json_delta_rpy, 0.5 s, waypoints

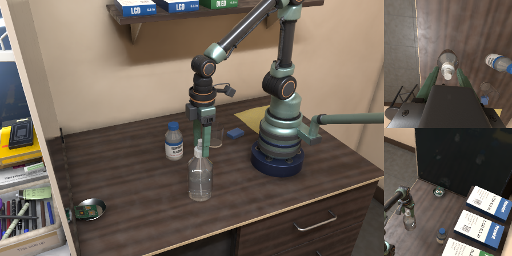R 309 54 905, 1 0 -100, 0 -100 0, 46. Camera 618 741 1421, -33 -79 -52, -92 38 0

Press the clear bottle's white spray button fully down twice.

{"arm": {"position": {"x": -0.1, "y": -0.1, "z": 46.8}, "rotation": {"roll": -0.4, "pitch": -0.1, "yaw": -0.1}}}
